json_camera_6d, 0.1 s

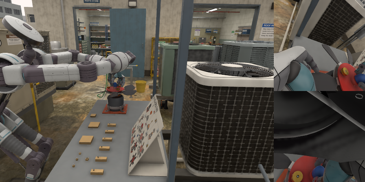R -181 -59 1479, -1 95 31, -100 -3 5, 25, tips 21 35 153, 34 81 155, 9 80 154. L -183 -63 1645, -22 71 -67, -92 -37 -9, 45, tips 22 -13 153, 21 -101 155, 8 -56 79. Base. Camera 637, 2 -95 -31
{"right": {"position": [-0.181, -0.059, 1.479], "rotation": [-0.060, 0.310, -0.949, -0.998, -0.031, 0.053], "gripper": 0.025, "thumb": [0.021, 0.035, 0.153], "index": [0.034, 0.081, 0.155], "middle": [0.009, 0.080, 0.154]}, "left": {"position": [-0.183, -0.063, 1.645], "rotation": [0.310, -0.601, -0.736, -0.925, -0.370, -0.086], "gripper": 0.045, "thumb": [0.022, -0.013, 0.153], "index": [0.021, -0.101, 0.155], "middle": [0.008, -0.056, 0.079]}, "base": [0.000, 0.000, 0.000]}

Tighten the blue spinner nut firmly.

{"right": {"position": [-0.181, -0.060, 1.479], "rotation": [-0.300, 0.292, -0.908, -0.954, -0.105, 0.281], "gripper": 0.009, "thumb": [0.023, 0.042, 0.151], "index": [0.033, 0.074, 0.153], "middle": [0.009, 0.078, 0.153]}, "left": {"position": [-0.184, -0.063, 1.644], "rotation": [0.308, -0.602, -0.737, -0.925, -0.370, -0.084], "gripper": 0.031, "thumb": [0.021, -0.023, 0.153], "index": [0.022, -0.092, 0.154], "middle": [0.009, -0.055, 0.080]}, "base": [0.000, 0.000, 0.000]}
